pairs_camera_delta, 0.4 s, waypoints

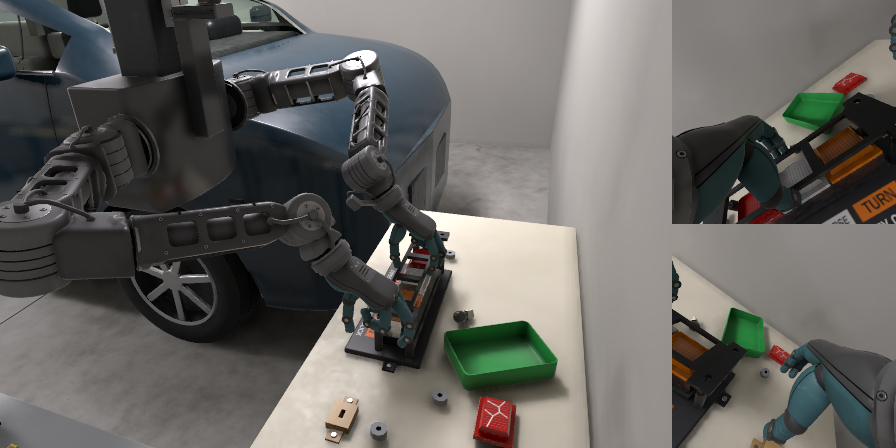R 65 173 795, 7 89 44, 93 11 -36, 75, tips 15 2 124, 24 91 126, 6 92 125, -10 40 66. L 162 84 1006, 6 89 45, -93 -12 36, 53, tips 15 -11 124, 23 -80 126, 7 -79 125, -10 -43 56. Base. Camera 1517, -6 -89 -45

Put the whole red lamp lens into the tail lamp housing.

R: position x=+0 y=+0 z=+0 grip=+1 thumb thumb_x=+0 thumb_y=+0 thumb_z=+0 index index_x=+0 index_y=+0 index_z=+0 ring ring_x=+0 ring_y=+0 ring_z=-1 | L: position x=+1 y=+8 z=+2 rotation rx=+0.4 ry=+0.0 rz=+0.0 grip=-16 thumb thumb_x=+1 thumb_y=-16 thumb_z=-2 index index_x=+0 index_y=+8 index_z=-1 middle middle_x=-1 middle_y=+9 middle_z=-2 ring ring_x=+0 ring_y=+0 ring_z=+0 | base forward=-1 left=+0 turn_left=+0.0
